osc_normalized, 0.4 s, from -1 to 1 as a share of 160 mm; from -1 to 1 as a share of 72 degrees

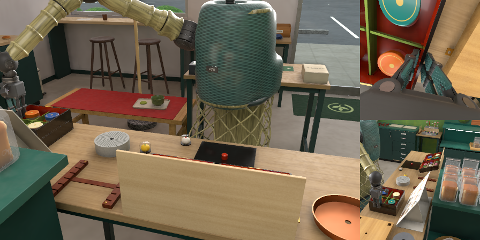R 818 -624 920, 1 0 -100, 31 -95 0, 16. Base. Camera 1440 684 1460, -74 -52 -42, -57 82 -1

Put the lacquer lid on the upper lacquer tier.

[-0.006, 0.004, 0.043, 0.000, 0.000, 0.000, 0.71, 0.000, 0.000, 0.000]
